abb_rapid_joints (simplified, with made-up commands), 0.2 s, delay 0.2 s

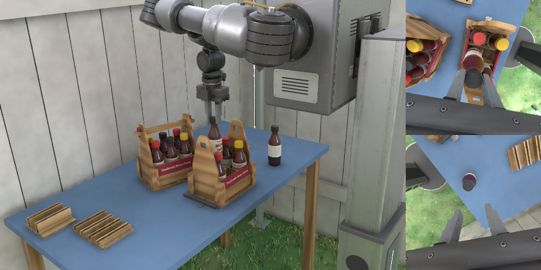R joints 105 48 -124 133 -67 -8 -79, 381 -320 281, 0 0 -100, 93 -36 0, 42. L joints 99 -3 -115 99 -64 5 101, 453 0 275, 0 0 -100, -100 0 0, 30. Torso joints 926. Base. Camera -395 1000 741, 62 -69 -37, -76 -65 -5
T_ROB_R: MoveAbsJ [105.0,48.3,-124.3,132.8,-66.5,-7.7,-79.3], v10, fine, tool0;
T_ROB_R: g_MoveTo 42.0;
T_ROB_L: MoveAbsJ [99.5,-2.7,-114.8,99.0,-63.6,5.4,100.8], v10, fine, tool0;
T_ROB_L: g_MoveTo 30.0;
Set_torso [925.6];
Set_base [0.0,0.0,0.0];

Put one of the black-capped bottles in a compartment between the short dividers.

T_ROB_R: MoveAbsJ [105.0,48.4,-124.4,132.9,-66.5,-7.8,-79.2], v10, fine, tool0;
T_ROB_L: MoveAbsJ [96.6,-3.1,-116.2,96.8,-62.6,3.8,99.2], v80, fine, tool0;
T_ROB_L: g_MoveTo 0.0;
Set_base [-0.2,0.0,0.0];
